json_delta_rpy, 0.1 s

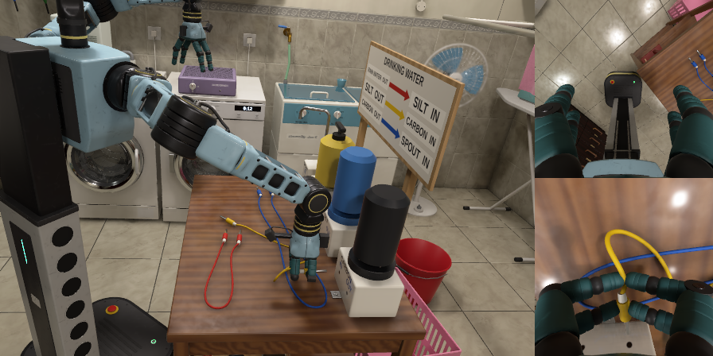R 154 -659 26, 1 0 -100, 82 57 1, 0, tips 19 -7 107, 19 8 107, -19 11 107, -19 -11 108. L 455 -7 373, 0 0 -100, 0 -100 0, 112, tips 19 66 131, 19 -66 131, -19 -66 131, -19 66 131. Base. Camera -528 -985 652, 75 49 -45, 58 -81 8

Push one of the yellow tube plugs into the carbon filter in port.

{"right": {"grip": 0.01}, "left": {"position": {"x": -0.2, "y": 0.4, "z": 0.1}}}
